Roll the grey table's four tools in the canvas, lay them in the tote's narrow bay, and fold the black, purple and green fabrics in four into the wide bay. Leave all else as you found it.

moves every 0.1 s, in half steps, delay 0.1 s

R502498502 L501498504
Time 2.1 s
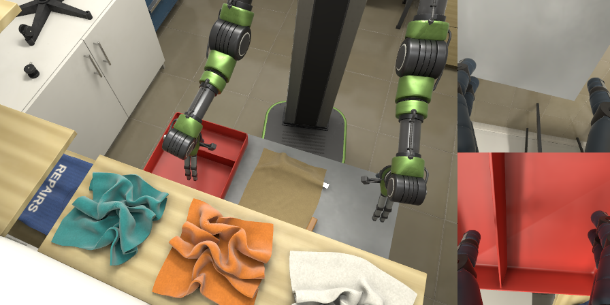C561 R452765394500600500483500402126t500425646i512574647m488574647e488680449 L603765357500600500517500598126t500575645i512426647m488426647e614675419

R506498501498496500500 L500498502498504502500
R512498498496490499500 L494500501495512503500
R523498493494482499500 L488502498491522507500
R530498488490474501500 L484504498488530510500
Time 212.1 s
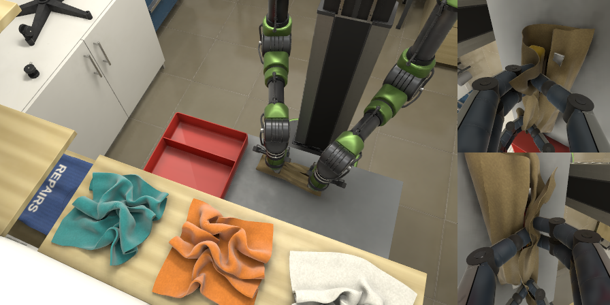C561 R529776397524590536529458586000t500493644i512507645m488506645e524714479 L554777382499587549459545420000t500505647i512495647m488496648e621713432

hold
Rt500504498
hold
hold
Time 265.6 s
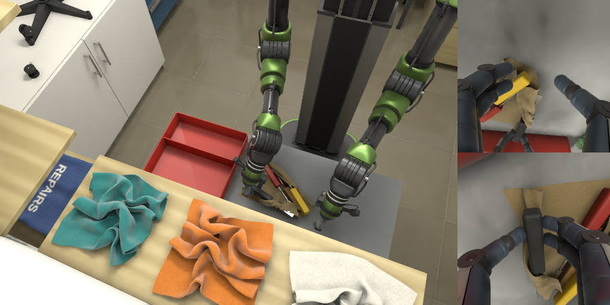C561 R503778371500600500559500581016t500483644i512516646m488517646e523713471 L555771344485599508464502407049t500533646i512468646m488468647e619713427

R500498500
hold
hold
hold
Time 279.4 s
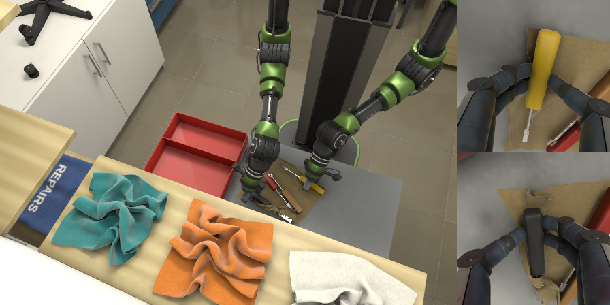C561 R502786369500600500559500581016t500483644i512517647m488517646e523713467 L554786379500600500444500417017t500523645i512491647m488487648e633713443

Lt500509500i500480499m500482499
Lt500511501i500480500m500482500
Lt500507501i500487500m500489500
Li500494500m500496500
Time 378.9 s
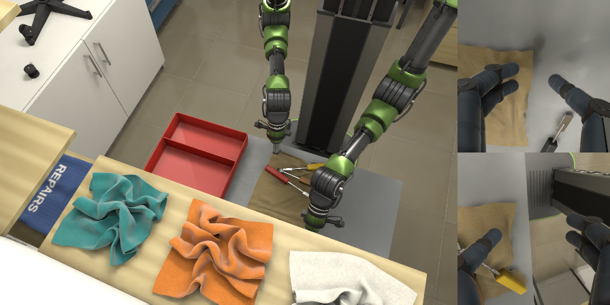C561 R530776419521594527529468590073t500454646i512544647m488545647e525710506 L548779336499600500466500406037t500528646i512474646m488474647e609710418

R501480482493508507500t500512500i500488500m500488500 L530480527502490502500
R501484482493508507500t500512500i500488500m500488500 L532484529502490502500
R501488482493508507500i500493500m500492500 L532484529502490502500
R501488482493508507500t500506499i500495499m500495499 L532484531502490502500
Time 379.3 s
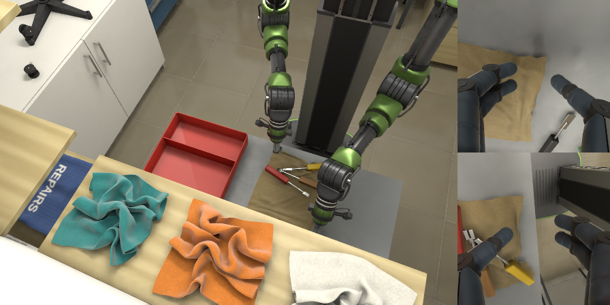C561 R529772416518596523534472590046t500468646i512531647m488531647e524710505 L554776340498600501471500404040t500529646i512472647m488473647e614711423

R499490482493508507500t500503500i500497500m500497500 L530482529502490502500
R501490480493508507500t500505499i500496499m500496499 L530484529500490500500
R501492480493508507500t500512497i500491498m500491498 L532484529500490500500
R501492480493508507500t500502500i500498500m500499500 L532484529502492502500
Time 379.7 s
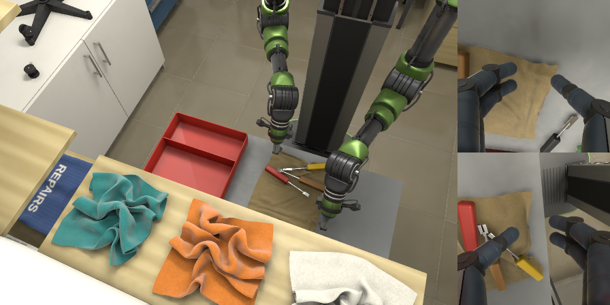C561 R529771412515597518540478589034t500474645i512525646m488526646e523710504 L559773345496600501477500403040t500529646i512472647m488473647e619713429

R499492480493508507500t500508498i500494499m500494499 L532484529502492502500
R499494478493508507500t500495502i500502501m500502501 L532484529502490502500
R500496476493508507500 L530484529502490502500
R502500474495510507500i500503501 L530484531502490502500
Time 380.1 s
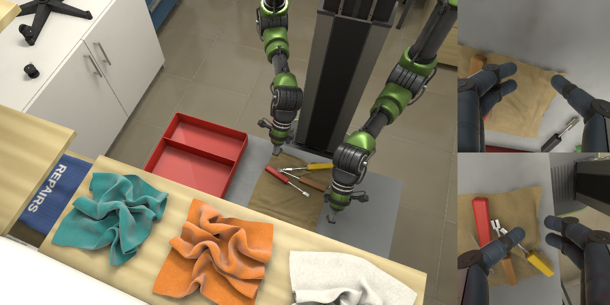C561 R529769408512598513545483588022t500481644i512520645m488521645e522711502 L565770350495600502483501402040t500529646i512472647m488473647e623713434

R500502472495510507500 L530486533502490502500
R500504470495508507500 L529488535502490502500
R501508468493508505500 L527492534502492502500
R501508468493508505500 L525494536502492502500
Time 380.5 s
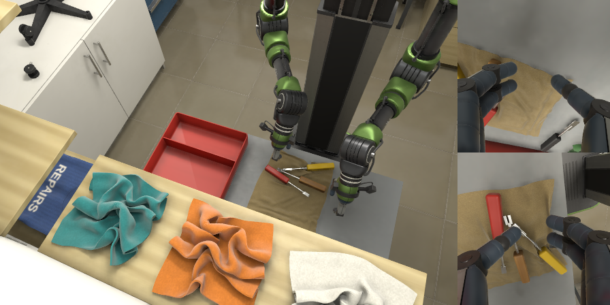C561 R529770403508599509551488585029t500476646i512523646m488523646e522712498 L570768355493600502489501401040t500529646i512472647m488473647e628714440

R501510468493508505500 L525496538502492500500
R501510468495508505500 L522498540502490500500
R501510468495508505500 L520498541502490500500
R501510468495508505500 L520500541502492502500
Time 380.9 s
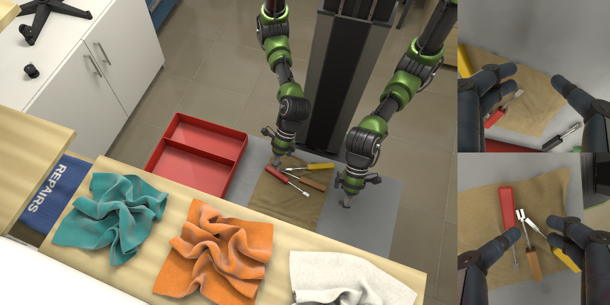C561 R528772396505600506555492583030t500476646i512523646m488523646e522713493 L574767361492600503494502400040t500529646i512472647m488473647e632713446

R500510470493508505500 L522498542502492502500
R500510470493508505500 L522500542502492502500
R500508470495506505500 L520498539502492502500
R502508476495506505500 L515500533502492502500
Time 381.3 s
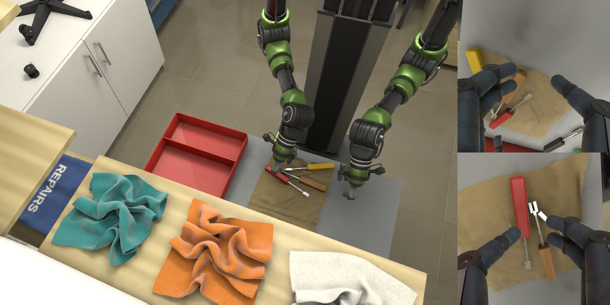C561 R528774390502600502559497580030t500476646i512523646m488523646e523713488 L578767368491600503500503400040t500529646i512472647m488473647e637712452

R501506482 L512500526
hold
hold
L502498502
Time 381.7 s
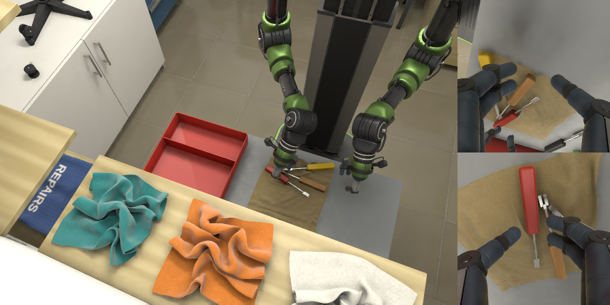C561 R528775386500600500561500579030t500476646i512523646m488523646e523714485 L580767373490599504503504400040t500529646i512472647m488473647e640711455

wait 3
R495502505
R488504510
R480506515
R475508519
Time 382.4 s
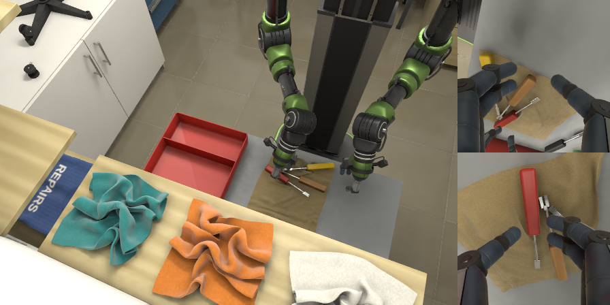C561 R527775387500600500561500579030t500476646i512523646m488523646e523713486 L581767373490599504503504400040t500529646i512472647m488473647e640711455

R472510522
R472510522500498500500
R470510522
R473512520
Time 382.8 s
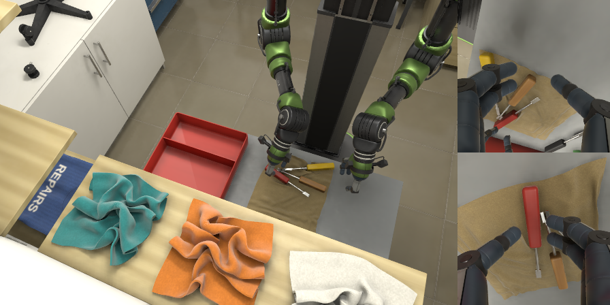C561 R523777390500600500561500579030t500476646i512523646m488523646e523713489 L581767373490599504503504400040t500529646i512472647m488473647e640711455

R477520519
R486528514
R493532507
R497534504
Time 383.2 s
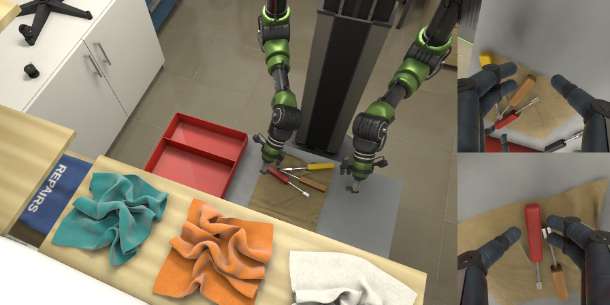C561 R519781393500600500561500580030t500476646i512523646m488523646e523713492 L581767373490599504503504400040t500529646i512472647m488473647e640711455

R500528502
R500522502
hold
hold
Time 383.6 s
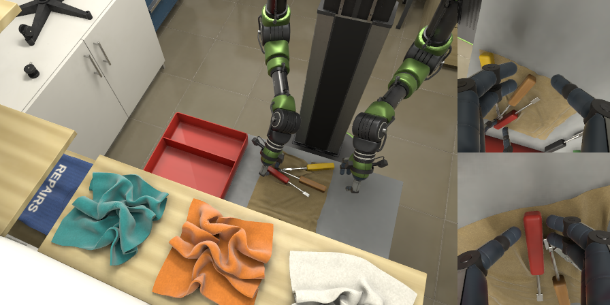C561 R518786394500600500561500580030t500476646i512523646m488523646e523713492 L581767373490599504503504400040t500529646i512472647m488473647e640711455

hold
hold
Rt500505500i500495500m500496500
hold
Rt500505500
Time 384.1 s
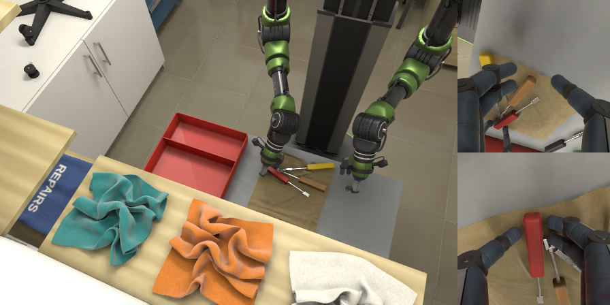C561 R518787394500600500561500579026t500478646i512521646m488522646e523713492 L581767373490599504503504400040t500529646i512472647m488473647e640711455

Rt500505500i500495500m500496500
Rt500505500i500495500m500496500
Rt500500499i500501500
Rt500505498i500496499
